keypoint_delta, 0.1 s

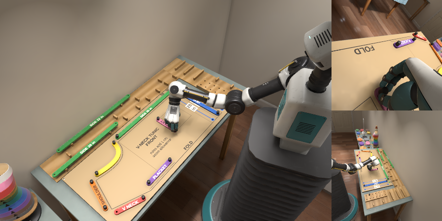R 53 1220 960, -1 100 -4, -16 -4 -99, 9, tips 15 35 124, 24 59 125, 6 59 125, -10 43 56, -22 42 51. Base. Camera 1248, 0 75 66, 100 0 0

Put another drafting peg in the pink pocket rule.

R501505500497499492500500509t501506498i500496499m500497499r500500500l501499501
